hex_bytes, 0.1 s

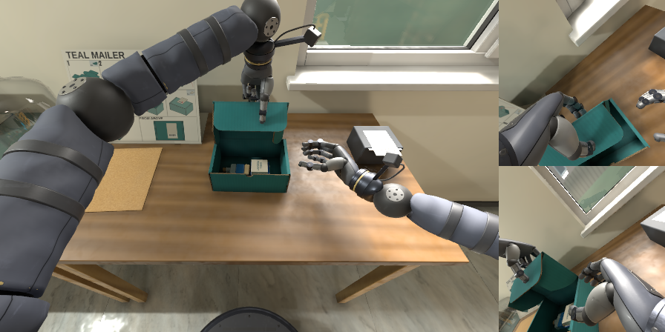R 152 407 398, -95 16 28, 29 1 96, 54, tips 15 12 124, 21 81 125, 4 82 125, -12 82 122, -27 83 110. L 34 327 467, -1 93 -38, -3 -38 -93, 50, tips 15 -11 124, 23 -75 126, 6 -76 125, -10 -42 59, -21 -40 53. Base. Head 0 49. Camera 1300, 0 75 66, 100 0 0

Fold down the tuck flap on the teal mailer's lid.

75274E82D76279A8167048008008008008008008008008008008008008008008007FF82C8278B37FE7FDA24800800800800800800800800800800800800800800800800800800800800
